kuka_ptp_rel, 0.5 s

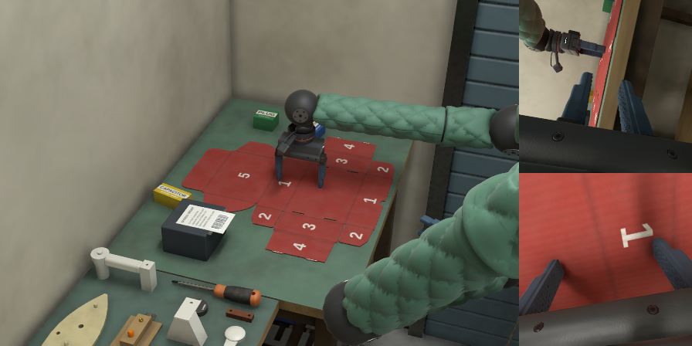R joints 32 33 -36 82 43 -93 -80, 814 -340 815, 0 0 -100, 97 25 0, 101. L joints 38 -4 -114 86 -51 -97 15, 462 -331 813, 98 -21 0, 0 0 -100, 30. Torso joints 855. Camera -7 1067 1902, 47 -69 -55, -83 -56 0

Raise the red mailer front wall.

R: PTP_REL {A1 -4.79, A2 3.12, A3 1.92, A4 6.83, A5 0.49, A6 -0.78, A7 1.80}
R: GRIP(101.0)
L: PTP_REL {A1 0.01, A2 -0.03, A3 0.01, A4 0.03, A5 0.00, A6 -0.03, A7 -0.08}
SET_torso({t1 -0.8})
